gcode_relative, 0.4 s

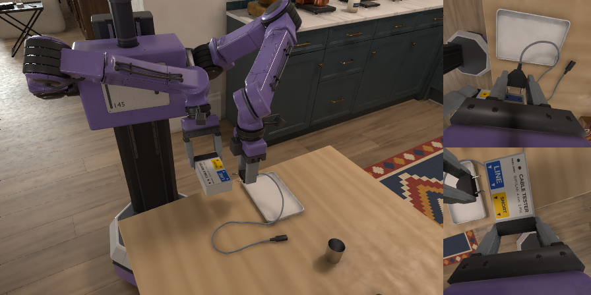R 397 148 911, 36 1 -93, 4 -100 0, 70. L 491 238 915, 0 0 -100, 100 3 0, 39. Camera 1053 -13 1454, -76 24 -60, 30 95 0

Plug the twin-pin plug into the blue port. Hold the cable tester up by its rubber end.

T1 G91 G1 X0.0 Y0.0 Z0.0 A0.0 B0.0 C0.0 S59.6
T2 G91 G1 X-0.1 Y-0.6 Z0.0 A0.0 B0.0 C0.0 S29.0
